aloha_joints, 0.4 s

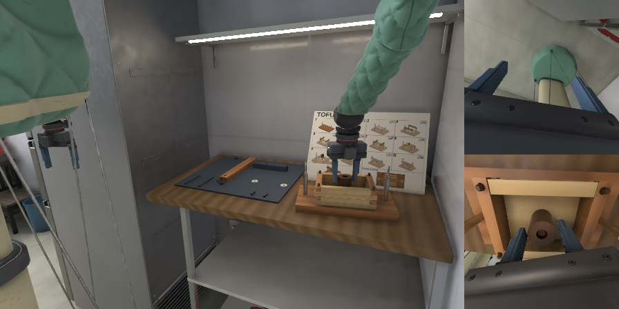R joints 41 83 -79 93 81 -52 0, 538 -731 898, 0 0 -100, 22 -98 0, 53. L joints 24 61 -70 139 41 -86 74, 367 228 965, 0 0 -100, 0 -100 0, 110. Torso joints 945. Base. Camera -425 -631 1265, 92 27 -28, 26 -96 -5
[0.424, 1.072, -1.223, 2.432, 0.719, -1.501, 1.293, 1.00, 0.708, 1.448, -1.382, 1.617, 1.414, -0.904, -0.004, 0.48, 0.945, 0.000, 0.000, 0.000]

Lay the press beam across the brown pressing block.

[0.425, 1.072, -1.223, 2.432, 0.721, -1.501, 1.292, 1.00, 0.746, 1.491, -1.329, 1.719, 1.401, -1.001, 0.080, 0.48, 0.945, 0.000, 0.000, 0.000]
